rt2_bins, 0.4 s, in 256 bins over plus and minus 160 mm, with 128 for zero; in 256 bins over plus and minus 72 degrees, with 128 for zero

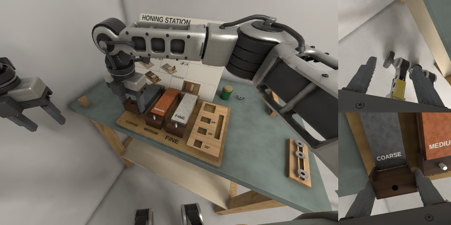R 429 90 83, 0 0 -100, -49 -87 0, 59. L 350 309 112, 0 0 -100, 26 -97 0, 58. Base. Head -5 48. Camera 118 -7 383, 66 -6 -75, -9 -100 0

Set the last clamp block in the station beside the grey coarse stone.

0 128 128 126 128 128 128 142 128 128 128 128 128 128 121 128 128 128 128 128
